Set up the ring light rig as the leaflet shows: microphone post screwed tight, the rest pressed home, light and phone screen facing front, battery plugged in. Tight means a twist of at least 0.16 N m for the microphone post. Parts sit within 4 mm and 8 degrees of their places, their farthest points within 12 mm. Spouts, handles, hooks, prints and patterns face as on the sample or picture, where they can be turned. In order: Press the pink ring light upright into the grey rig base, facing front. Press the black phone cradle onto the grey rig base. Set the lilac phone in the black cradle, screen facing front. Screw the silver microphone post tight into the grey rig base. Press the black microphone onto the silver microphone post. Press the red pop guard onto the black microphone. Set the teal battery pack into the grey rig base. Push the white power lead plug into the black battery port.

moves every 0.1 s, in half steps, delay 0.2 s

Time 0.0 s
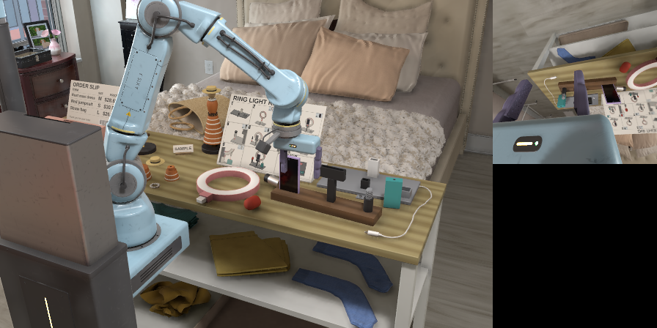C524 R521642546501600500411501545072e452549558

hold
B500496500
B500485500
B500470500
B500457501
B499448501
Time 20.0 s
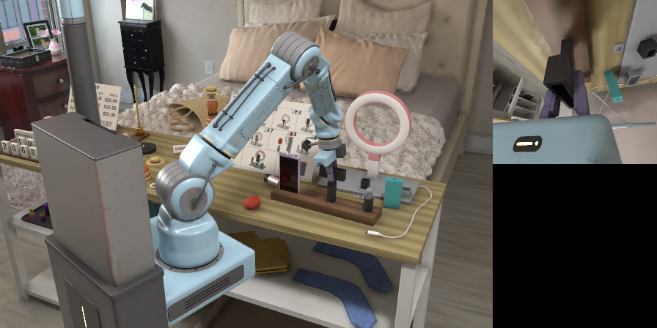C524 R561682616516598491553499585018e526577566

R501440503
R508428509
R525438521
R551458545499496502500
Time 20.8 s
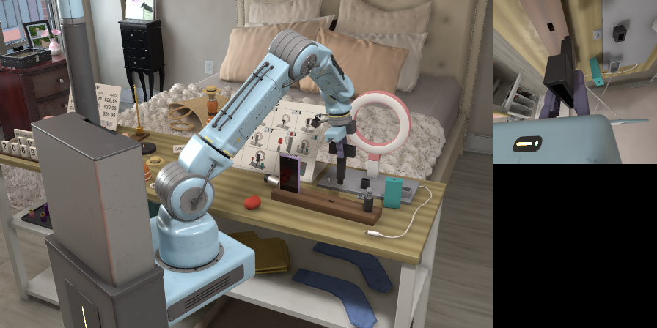C524 R573666627514599491550501587018e529582570

R564502557
R559508550501496498500
R541522537
R523532520
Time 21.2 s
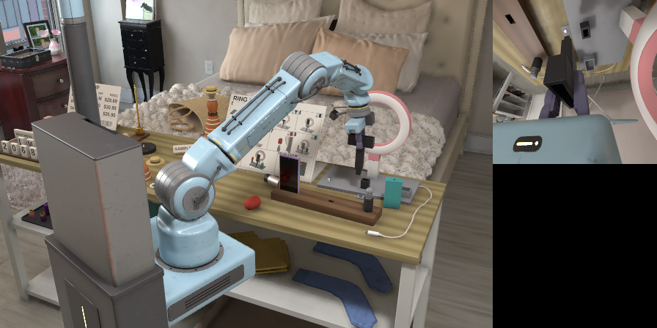C524 R588666640515599492547500588018e533599582

R509522508
hold
hold
hold
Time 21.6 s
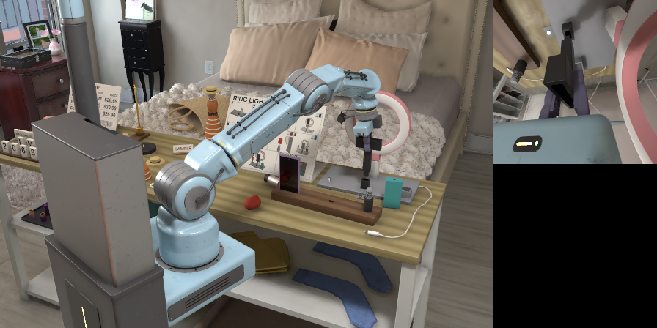C524 R593671645516598492546500589018e535605585

hold
R498510499500498500500
R497520501
R497526501
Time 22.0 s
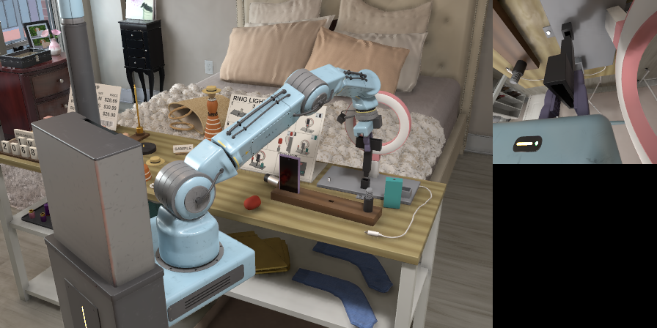C524 R592671644516598493545499589018e535605585

R499526502501500498500
R500524500
R500522500
R500514500
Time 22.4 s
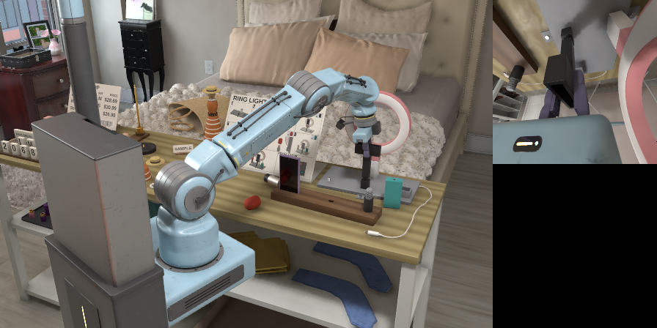C524 R592677645517598493545499589018e535607585

hold
hold
R500516500e506508497
R500530500e511516497
R500542500
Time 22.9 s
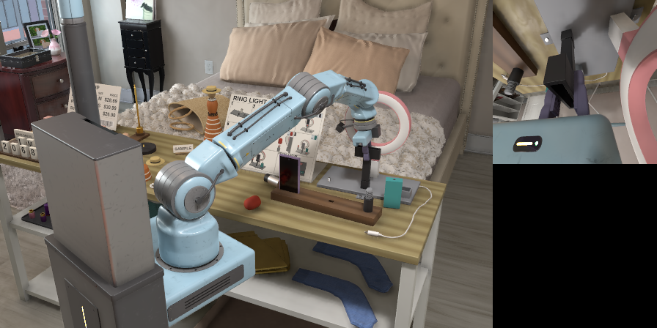C524 R592678645516598493545499589018e536608585

R500554500
R500556500
hold
hold
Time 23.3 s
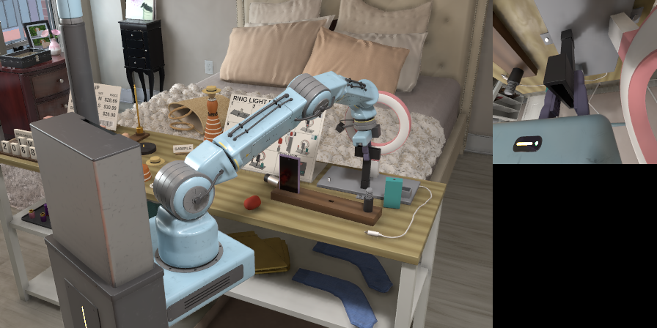C524 R592678645517598493545499589018e536609585

R500540500
R500526500
R500514500
R500504500
R500500500
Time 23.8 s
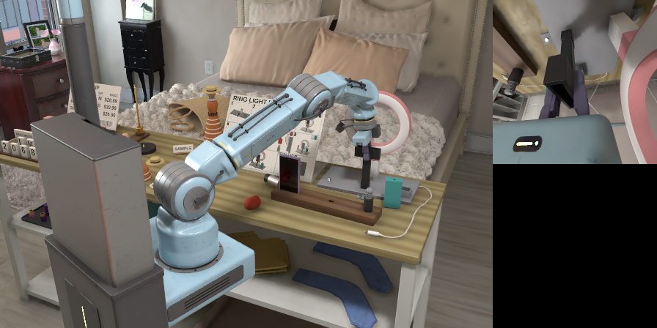C524 R592678645516598493545499589018e536608585

R500496500
hold
hold
R500496500500500500511
R501496503
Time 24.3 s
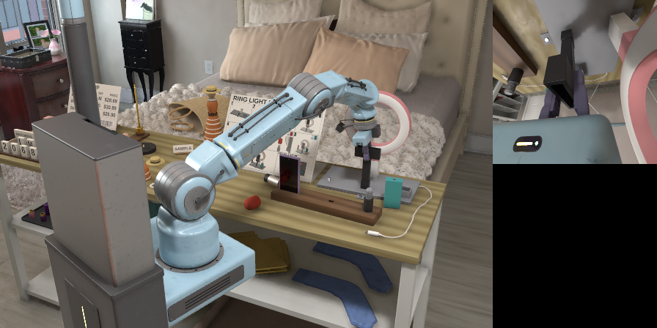C524 R592678645516598493545499589018e536608585

hold
R500502500
hold
hold
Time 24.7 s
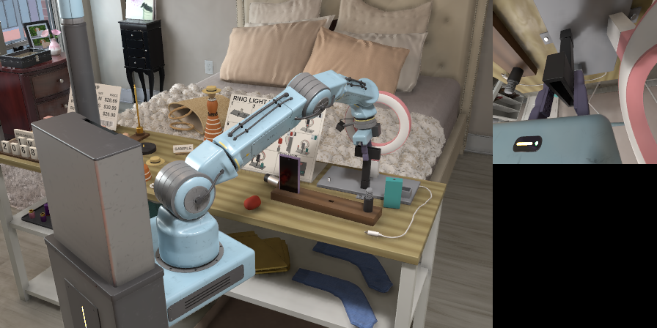C524 R592678645516598493545499589030e536608585

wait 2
R495474504
R492446509
R485426510
R474426506498500499500
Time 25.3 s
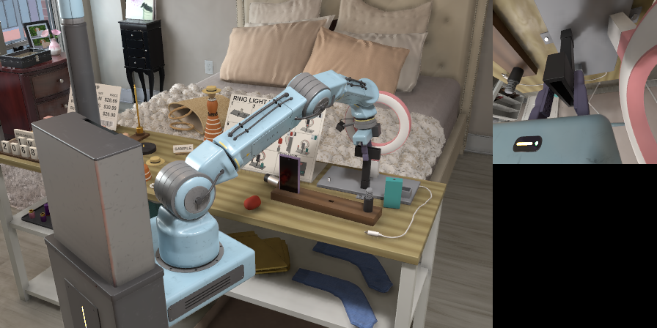C524 R592674645516598493545499589030e535606586

R447446500497502496500
R419474493496504495503e464424478
R397492490497504494500e456418475
R387500489495504493500e448424482
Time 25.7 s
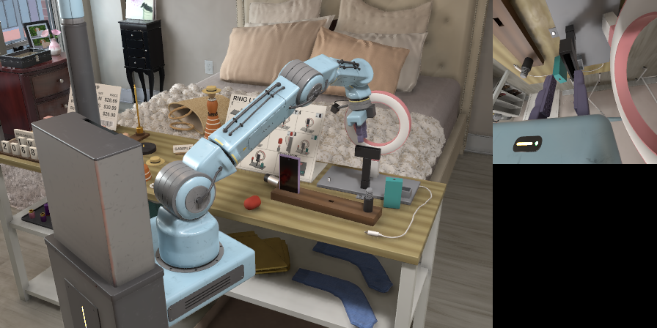C524 R583661646518598492546499589030e528592583

R380504490495504493500e443434491
R381506488495504493500e440444496
R380504485495506493500e438450500
R383504487495506493503e441458503
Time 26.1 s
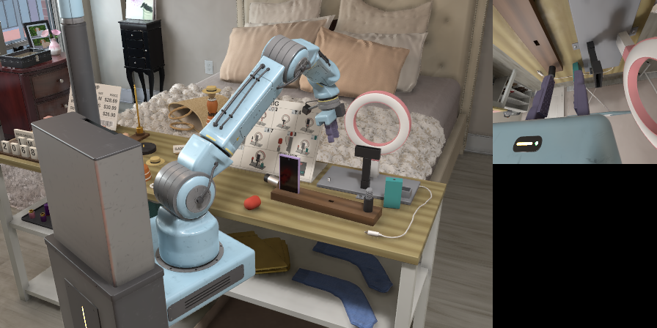C524 R559661644523596488549499587033e516577581

R390508488494504494500e446468506
R403514489494504494500e456478509
R438524488
R471530490498502499500
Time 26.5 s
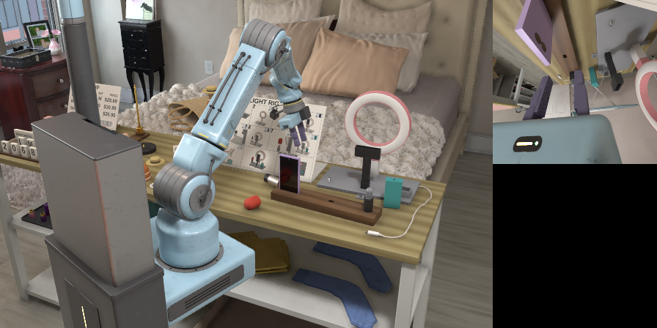C524 R534663641528595484552499585036e504570582

R494522494
hold
R500502500500500500500
R500500500
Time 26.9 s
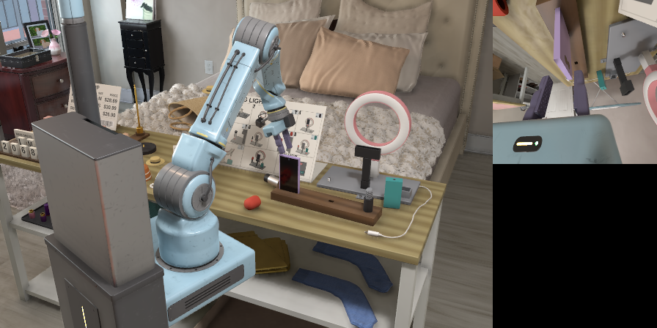C524 R528667639529594482553500585036e503570583

R500500500
hold
hold
R500516491500498500492
R504532481500498500488
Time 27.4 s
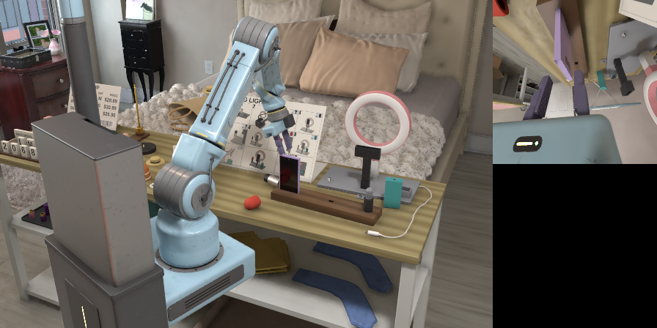C524 R528667639529594482553500585036e503570583

R508540482
R511542485500500500497
R509538489
R508530491500500500497
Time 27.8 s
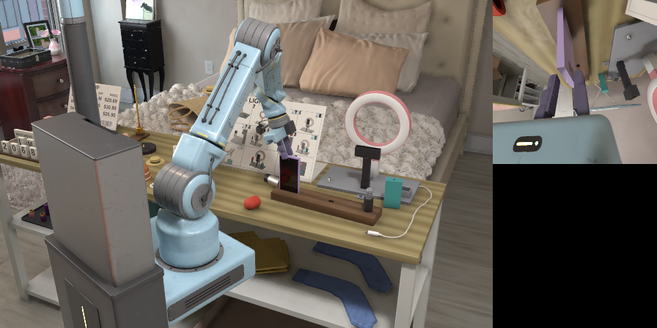C524 R529674636530594482553500585022e505573584

R504518493
R502510497500500500482
R499502497
hold
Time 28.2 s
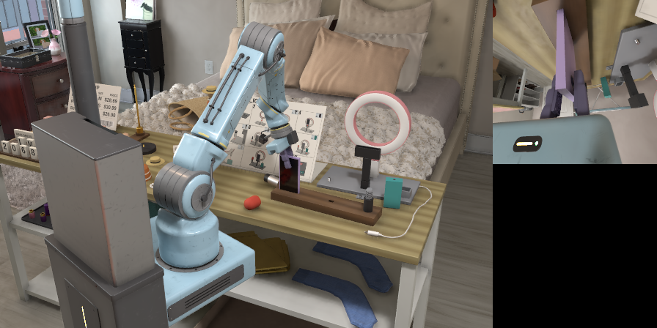C524 R531680634530594482553500585015e507574586

R498500499
hold
hold
R500468500
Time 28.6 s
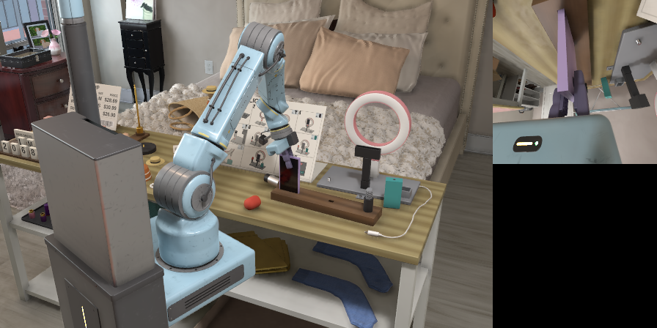C524 R530680634530594482553499585009e506574585

R503436499
R513416501e488466464
R531414506e495474465
R563418510e509486473
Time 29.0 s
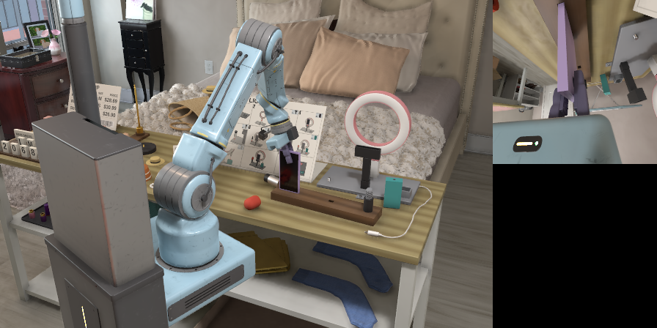C524 R531671634530594482552500585009e504569581

R589428513500498500500e521502484
R604436515e529514493
R606438516501498498500e532520500
R610440516501496498500
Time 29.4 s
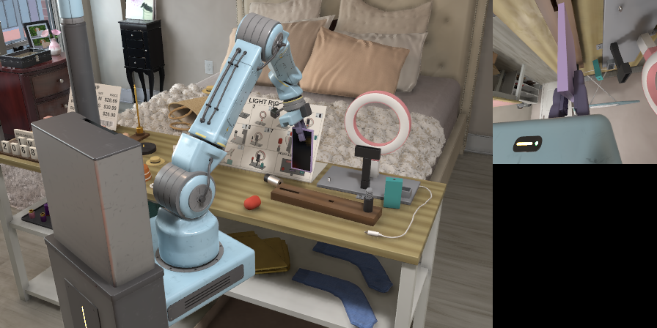C524 R546654636529594482552500586009e508569576

R610446516
R606452516500496500500
R601456516501494498500
R593466514501494498500
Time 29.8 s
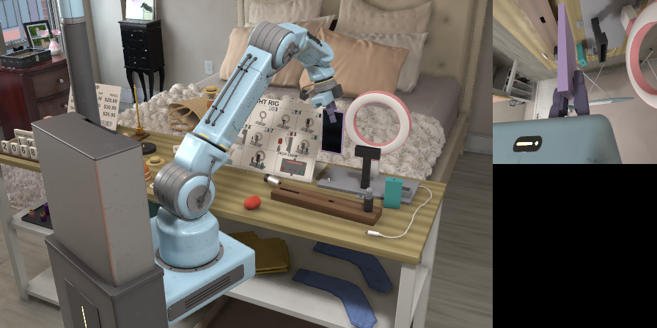C524 R569642639529594483550500587009e516577579

R579478510
R566490510500496500500
R543512508
R525526505
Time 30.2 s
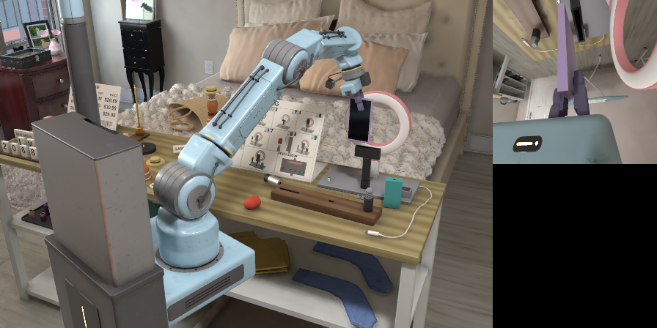C524 R588636642530594484547500588009e524590586

R508518502
hold
R498498499
hold
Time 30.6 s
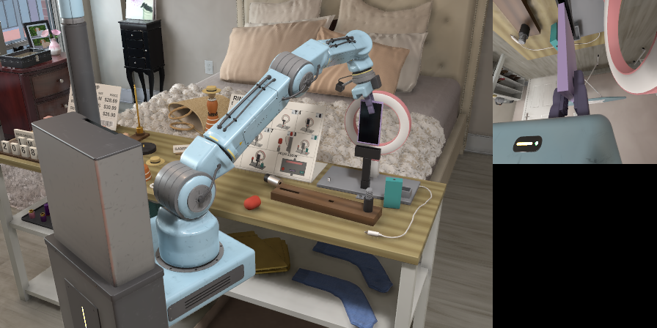C524 R592639643530594485546500589009e525594588

hold
hold
R500512500501498498500
R499524502
R498530499
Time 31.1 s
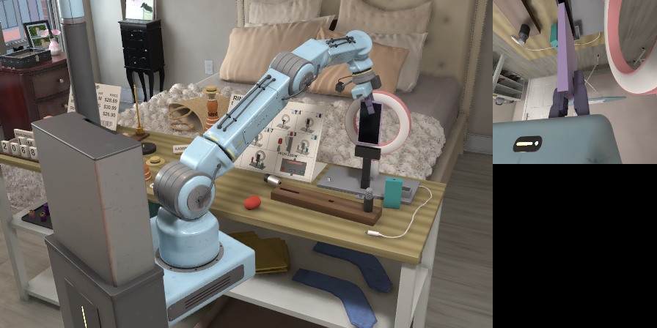C524 R592640643531594485545499589009e525593587

R498530499
R500532500500500500500
R500536500
R500528500e509508496
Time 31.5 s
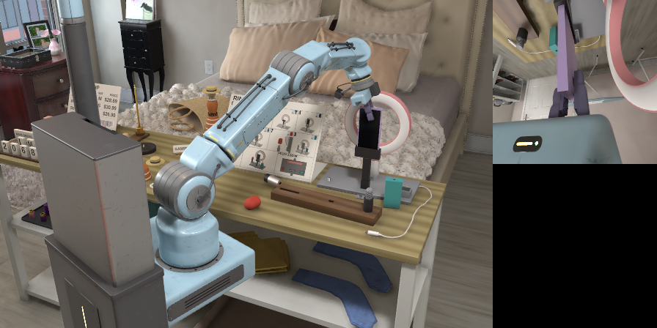C524 R592646643532594485545499589009e526593586

R500514500
hold
hold
R500520500
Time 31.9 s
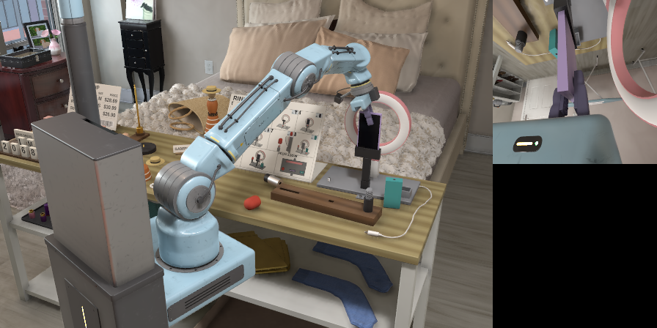C524 R592648643532594485545499589009e527594586

R500530500
R500536500
R501546503
R501548503
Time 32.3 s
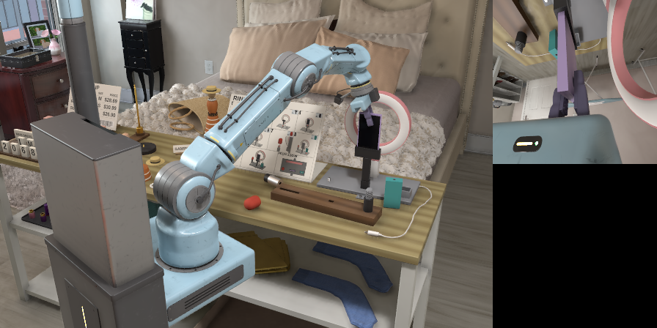C524 R592649643532594486545498589009e527593585

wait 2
R501536503
R501524503
R501514503
R501508503499500502511
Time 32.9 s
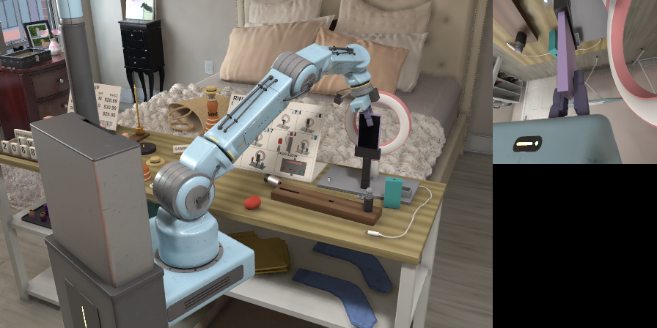C524 R592649643532594486545498589009e527594586

R501504503
R501500503
hold
hold
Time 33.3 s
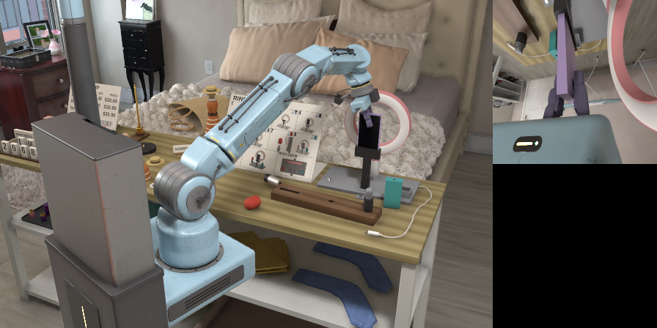C524 R592650643531594485545499589020e527594586

hold
hold
hold
R494474506
R483446513
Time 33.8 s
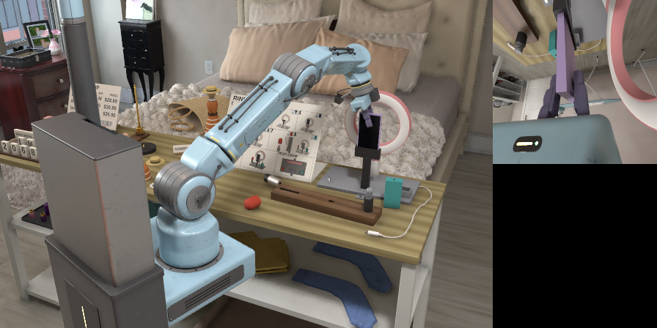C524 R592649643531594485545499589020e527594586

R470428517498498499500
R461432517497494501510
R437460517493484505500
R414494518488472509520
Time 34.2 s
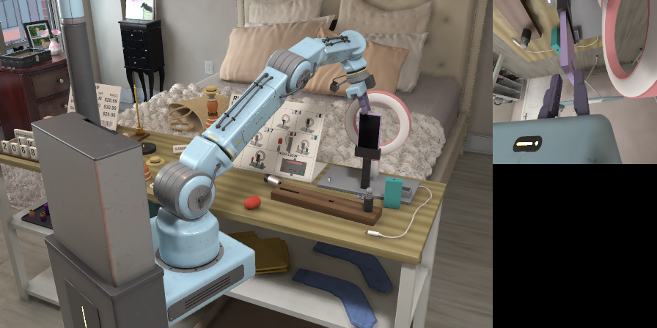C524 R587636647531594485543500590020e522591589

R396520522484462512500e466456490
R384532522480454514509e467464493
R385540520478448515500
R395542519477446517506
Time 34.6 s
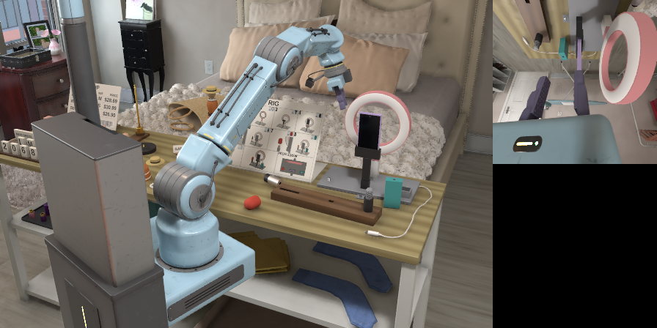C524 R565638651528594482517513598046e514582587

R405544518476444518500
R418546516476444518500
R429546513476444518500
R437548510476444518503
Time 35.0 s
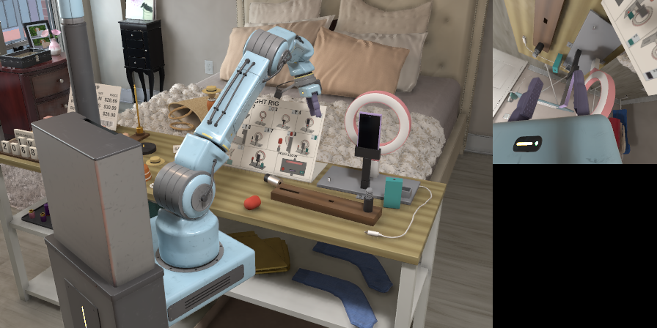C524 R544648655525594476474530592052e508580591

R442548509476444518500
R449548508477444517500e496522523
R454548508477444517500e499526522
R458548506476444518500
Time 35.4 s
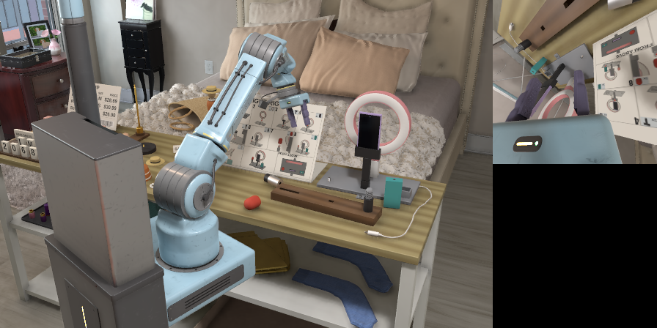C524 R531658657524592469435539565055e506584596

R459548507476444518500
R461548508479444518500
R459550507477444517500
R459548507477444517500
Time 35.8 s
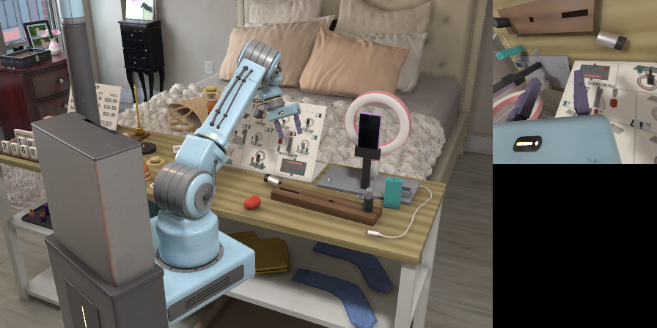C524 R522669658526589464410536525055e505590602

R459548507477444517500
R462546506477444517500
R461548508476444518500e488532525
R461550508477444517500e488534525
